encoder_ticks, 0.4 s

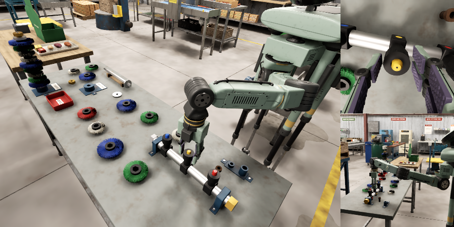R joints -47 107 90 69 -105 -96 -47, 829 127 117, 0 0 -100, -41 91 0, 47. Torso joints 535. Base. Camera 1126 441 617, -44 -66 -61, -85 52 5
1509,3261,3073,2831,849,956,1518,47,535,0,0,2048

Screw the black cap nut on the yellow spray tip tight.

1511,3290,3117,2829,805,984,935,47,536,0,0,2048
